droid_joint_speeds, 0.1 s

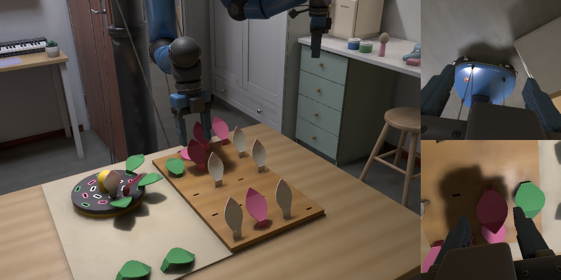R joints 63 -1 112 2 -102 -13, 253 -544 101, 9 -11 -99, -77 -64 0, 60. L joints -22 32 82 0 -113 21, 571 22 191, 0 0 -100, 0 -100 0, 94. Torso joints 747. Base. Camera 488 -1477 581, -18 87 -45, 98 19 -3

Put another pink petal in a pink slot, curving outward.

[0.00, 0.00, -0.08, 0.00, 0.07, 0.00, 0.37, -0.01, 0.01, -0.01, 0.00, 0.00, 0.00, 0.00, 0.000, 0.000, 0.000, 0.00]
